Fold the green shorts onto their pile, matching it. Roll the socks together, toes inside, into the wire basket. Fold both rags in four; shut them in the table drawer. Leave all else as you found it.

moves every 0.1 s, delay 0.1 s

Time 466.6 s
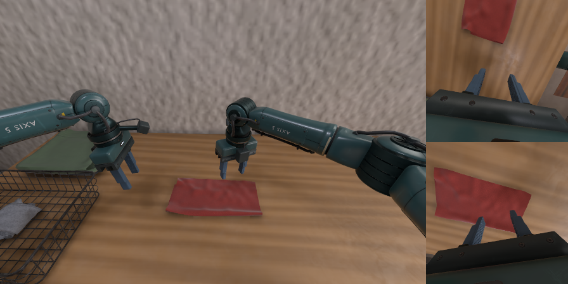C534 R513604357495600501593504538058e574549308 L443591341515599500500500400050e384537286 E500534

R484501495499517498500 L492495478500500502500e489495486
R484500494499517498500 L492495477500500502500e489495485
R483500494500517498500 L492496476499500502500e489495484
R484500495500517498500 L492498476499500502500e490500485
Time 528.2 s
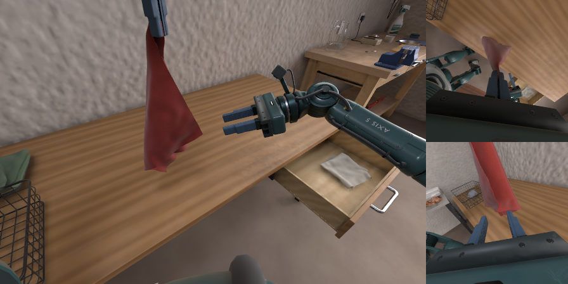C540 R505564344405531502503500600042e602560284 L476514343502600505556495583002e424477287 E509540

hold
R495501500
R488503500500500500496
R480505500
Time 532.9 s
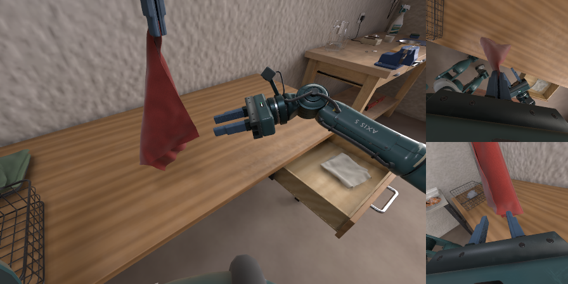C540 R500565343405531503503500600040e600560285 L475514344501600505577496564002e423479289 E509540

R510500494499504500500 L498500503502518503500
R509501495499504500500e513495491 L498500503503517503500
R509501495500504499500e512495491 L498500503502517502500
R509500495500504499500e511496491 L498500503502517503500
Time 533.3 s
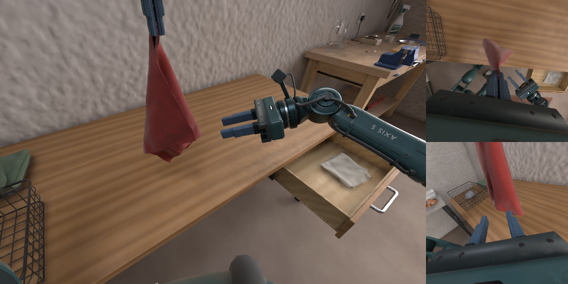C540 R504565341406532509509501600040e606559281 L474514345498600508590498543002e423480290 E509540

R509501495500504500500 L499500504502518503500
R509501495500504500500 L500500504503518503500
R508501495500504499500 L499500504503517503500
R507500495500504499500 L499500503502517503500
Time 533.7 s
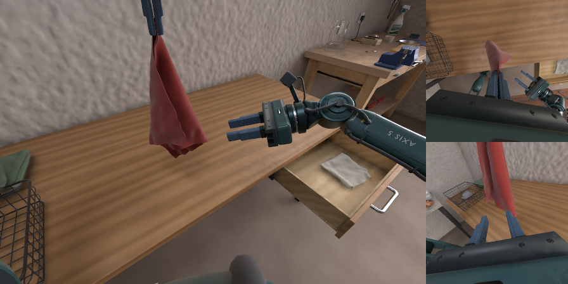C540 R508565339407532514515501599040e611558277 L474514347497599512598501518002e422481291 E509540

R507500496500504500500 L499500503502517503500
R507501496500504500500 L499500504502517502500
R506502496500504499500 L499500504503517502500
R506501497500504499500 L500500504503517503500
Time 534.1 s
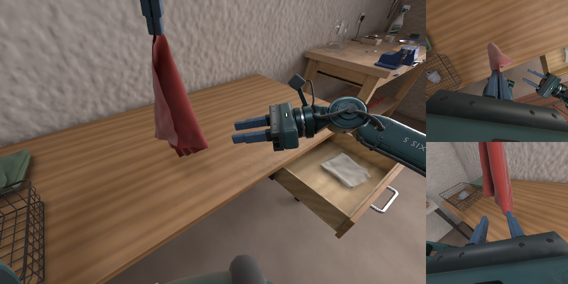C540 R511566337408533520521501598040e614557273 L474514348496599516600505494002e421482292 E509540

R506501497500504499500 L500500504502517503500
R506502497500504500500 L500500504502517503500
R505502497500504500500 L500500504502518503500
R504503497499504499500 L500500504503518503500
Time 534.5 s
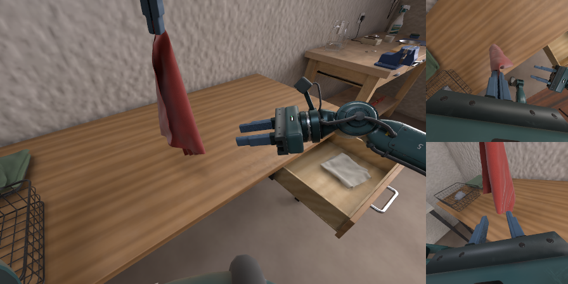C540 R513566336410534525527500596040e617555270 L473514350496598520595510470002e420483293 E509540

R504502498499504499500 L501500504503517503500
R503503498500504500503 L501500503502517503500e497500499
R503503499500504500500 L501500504502517503500
R502503499500504499500 L501499504502517502500
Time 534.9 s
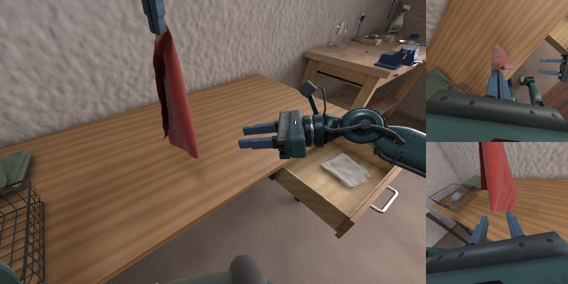C540 R515567335411535531533500594040e619554267 L474515351498597525583516447002e418484293 E509540

R502503499500504499500 L501500504502517502500
R502503500500504500500 L501500504502517503500
R502504500500503500500 L501500503502514503500
R501502500500502499500 L501500502502510502500
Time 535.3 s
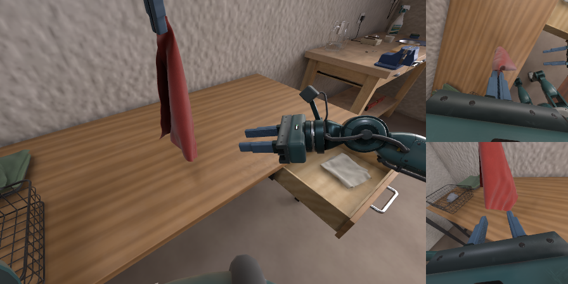C540 R516569335414536536538500592043e621552266 L474515353500596528567520429002e417486294 E509540

R500501500 L500500501501505500500
hold
hold
hold
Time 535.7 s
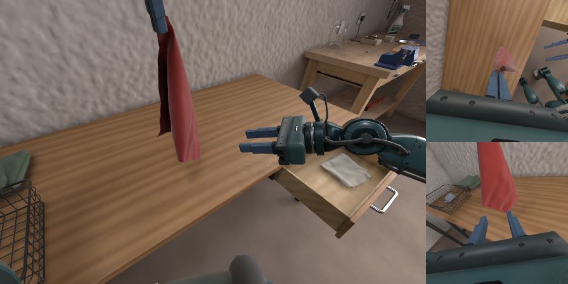C540 R516569335415536537540500592043e621552266 L474515354502596529560522423002e416486294 E509540

hold
hold
hold
hold
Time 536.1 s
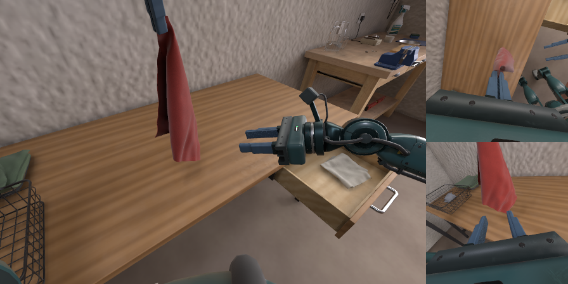C540 R516569335415536537540500592043e621552266 L474515354502596529560522423002e416486294 E509540

hold
hold
L500500500500503502500
L500500500499507505500
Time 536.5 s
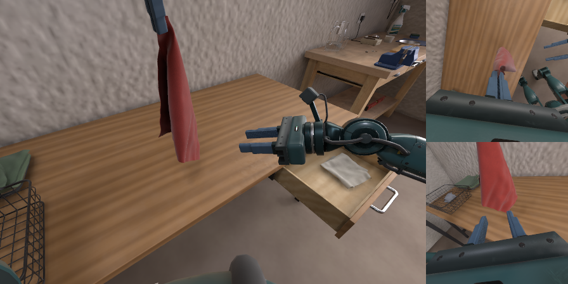C540 R516569335415536537540500592043e621552266 L474515354502596529560522423002e416486294 E509540

L500500499499510508500
L500501499499512509500
L500501500499513510500
L499500500498514510500
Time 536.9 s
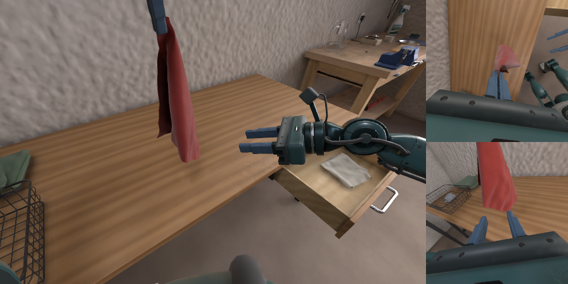C540 R516569335415536537540500592043e621552266 L474515353496596528547527416002e419486295 E509540

L500500499499514510500
L499500499499514510500
L500500499499514510500
L500500500499514510500
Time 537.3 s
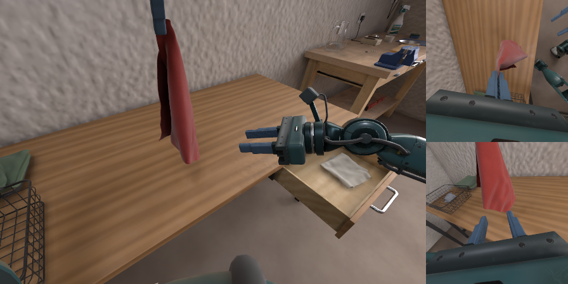C540 R516569335415536537540500592043e621552266 L474515353488595528525530408002e422485296 E509540

L499500500499514510500e508497499
L499500500498514510500
L500500500498513510500
L500500500499513510500
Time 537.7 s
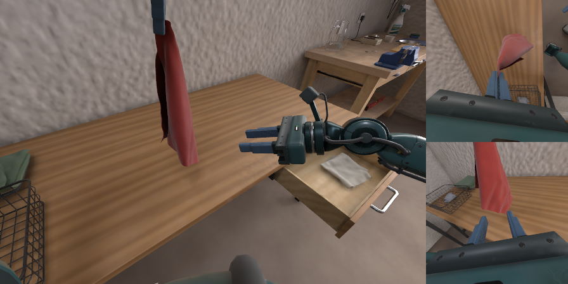C540 R516569335415536537540500592043e621551266 L474514353480593530502531405002e425484296 E509540

L500500500499514510500e506494496
L500499500499514510500e506490493
L500500500499514510500
L500500500499514510500
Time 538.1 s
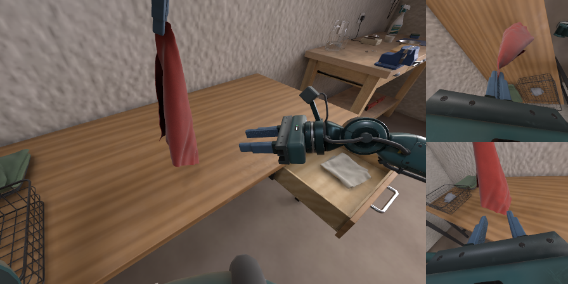C540 R516569335415536537540500592043e621552266 L474515353472590533479527406002e428482295 E509540

L500500501498514510500
L500500500498513510500
L500500500499514510500
L500500500499514510500
